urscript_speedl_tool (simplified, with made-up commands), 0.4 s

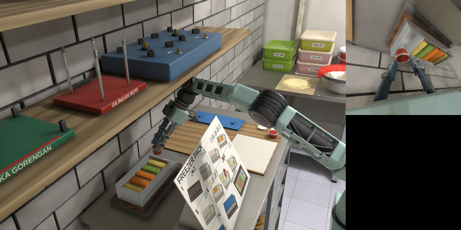R -94 678 1068, -54 83 -15, 28 1 -96, 42. Base. Camera 825, -2 46 89, 100 5 0

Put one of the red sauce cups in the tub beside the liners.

speedl(in_tool([0.028, 0.001, 0.041, 0.01, -0.01, -0.01]), a=5)
rq_move(195)
set_base([0.000, 0.000, 0.000])
